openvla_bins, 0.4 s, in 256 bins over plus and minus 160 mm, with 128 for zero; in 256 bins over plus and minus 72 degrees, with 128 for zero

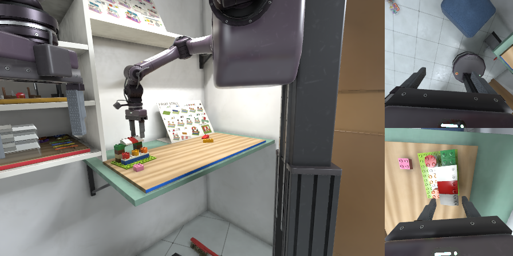R -262 32 897, 3 98 18, -78 -9 62, 62. L -203 11 257, 4 98 18, 19 -18 97, 110. Base. Camera 308, -4 -98 -17

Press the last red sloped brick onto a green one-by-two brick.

152 107 150 129 169 135 143 128 128 128 128 128 128 255 128 128 128
